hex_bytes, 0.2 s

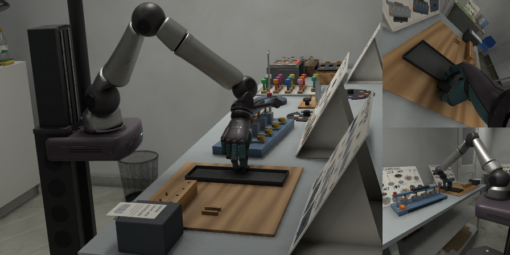R 114 542 1613, -1 100 -3, -34 -4 -94, 34, tips 15 22 124, 24 71 125, 6 71 125, -10 40 66, -21 39 59. Base. Camera 568, -2 25 97, 100 6 0

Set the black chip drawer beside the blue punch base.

800800800800800800BD17FD83C7FE7FF7C98018007C97FE800800800800800800800800800
